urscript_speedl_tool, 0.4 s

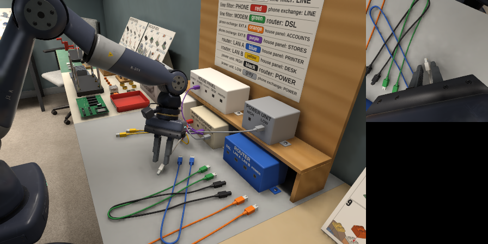R -61 444 592, -15 93 -34, -94 -2 34, 23. Base. Camera 486, 0 48 88, 100 -1 0

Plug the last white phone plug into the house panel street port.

speedl(in_tool([-0.003, -0.020, 0.006, -0.45, 0.01, -0.12]), a=5)
rq_move(209)
set_base([0.000, 0.000, 0.000])
